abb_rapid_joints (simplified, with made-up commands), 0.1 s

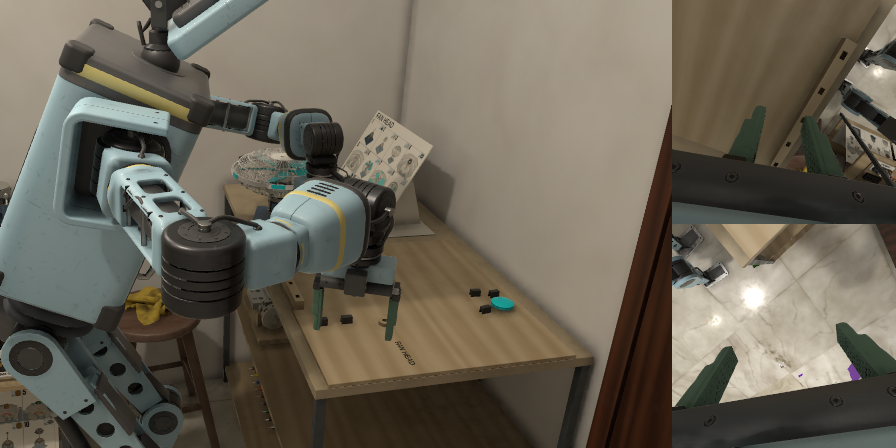R joints 103 76 -81 121 88 -91 -25, 401 -369 191, -1 1 -100, 94 -34 -1, 104. L joints 94 33 -76 114 76 -100 6, 427 120 157, 0 2 -100, -95 -31 -1, 38. Torso joints 437. Base. Camera 154 -1308 754, 20 91 -37, 98 -19 7
T_ROB_R: MoveAbsJ [102.6,75.7,-80.6,120.9,88.1,-90.5,-25.1], v10, fine, tool0;
T_ROB_R: g_MoveTo 104.2;
T_ROB_L: MoveAbsJ [94.2,33.1,-76.4,114.1,76.3,-99.9,6.3], v10, fine, tool0;
T_ROB_L: g_MoveTo 38.3;
Set_torso [437.2];
Set_base [0.0,0.0,0.0];

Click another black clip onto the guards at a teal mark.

T_ROB_R: MoveAbsJ [102.6,75.8,-80.5,120.9,88.2,-90.5,-25.2], v10, fine, tool0;
T_ROB_L: MoveAbsJ [94.1,23.0,-78.7,105.1,73.9,-98.3,4.0], v500, fine, tool0;
Set_base [0.0,0.1,0.0];
